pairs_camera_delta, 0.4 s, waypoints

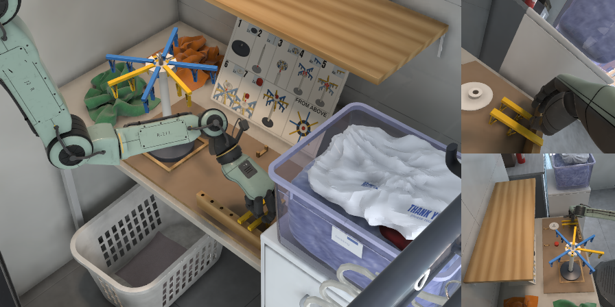R 78 144 1821, 11 78 62, 71 37 -60, 19, tips 20 37 149, 31 76 150, 8 75 150, -13 49 80. Camera 1437, -3 -73 -68

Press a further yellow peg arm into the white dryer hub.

position x=+0 y=+14 z=+12 rotation rx=+0.1 ry=+1.9 rz=+1.7 grip=-8 thumb thumb_x=+0 thumb_y=+5 thumb_z=+0 index index_x=+0 index_y=-6 index_z=+0 middle middle_x=+0 middle_y=-6 middle_z=+0 ring ring_x=+0 ring_y=+0 ring_z=+0
